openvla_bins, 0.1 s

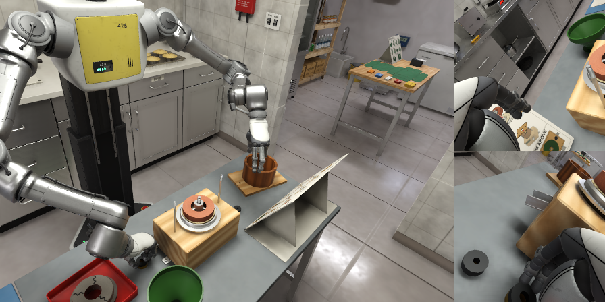R -276 352 930, -10 83 56, 62 -39 68, 28, tips 15 29 134, 25 73 135, 7 72 135, -11 44 69. L 93 30 1053, -10 83 55, -20 -56 80, 104, tips 9 10 133, 26 -113 135, 7 -113 135, -11 -43 72. Base. Camera 865, 10 -83 -56

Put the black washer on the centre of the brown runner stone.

129 119 122 128 129 129 30 128 128 128 128 128 128 128 128 128 128 128 127 128 128 128 128 128 128 255 128 128 128 128 128 128 128 128 128 128 128 128 128 128 128
